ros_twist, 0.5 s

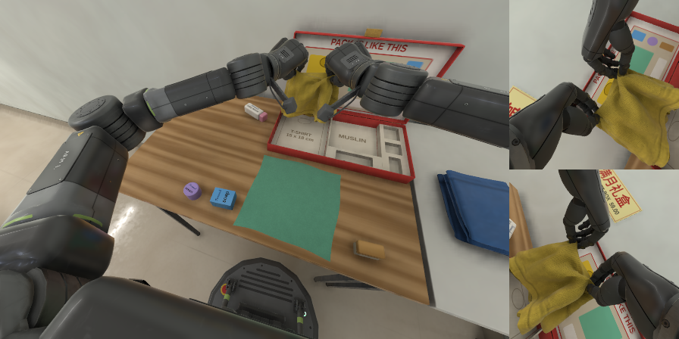R 659 -71 198, 71 -6 -70, 59 60 55, 0, tips 16 44 122, 18 58 126, 5 57 125, -13 51 122, -28 52 109. L 671 37 196, 71 -7 -70, -54 58 -61, 0, tips 15 -46 121, 20 -60 126, 4 -55 124, -12 -52 122, -28 -54 109. Base. Camera 148 19 456, 53 16 -83, 24 -97 -4

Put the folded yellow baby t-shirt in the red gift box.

right_twist: {linear: {x: 0.023, y: -0.002, z: -0.012}, angular: {x: 0.00, y: -0.02, z: 0.00}}
right_gripper: {position: 0.000}
right_thumb: {thumb_x: 0.000, thumb_y: 0.000, thumb_z: 0.000}
right_index: {index_x: 0.000, index_y: 0.000, index_z: 0.000}
right_middle: {middle_x: 0.000, middle_y: 0.000, middle_z: 0.000}
right_ring: {ring_x: 0.000, ring_y: 0.000, ring_z: 0.000}
right_little: {little_x: 0.000, little_y: 0.000, little_z: 0.000}
left_twist: {linear: {x: 0.022, y: 0.000, z: -0.012}, angular: {x: -0.01, y: -0.03, z: 0.01}}
left_gripper: {position: 0.000}
left_thumb: {thumb_x: 0.000, thumb_y: 0.000, thumb_z: 0.000}
left_index: {index_x: 0.000, index_y: 0.000, index_z: 0.000}
left_middle: {middle_x: 0.000, middle_y: 0.000, middle_z: 0.000}
left_ring: {ring_x: 0.000, ring_y: 0.000, ring_z: 0.000}
left_little: {little_x: 0.000, little_y: 0.000, little_z: 0.000}
cmd_vel: {linear: {x: 0.000, y: 0.000}, angular: {z: 0.000}}
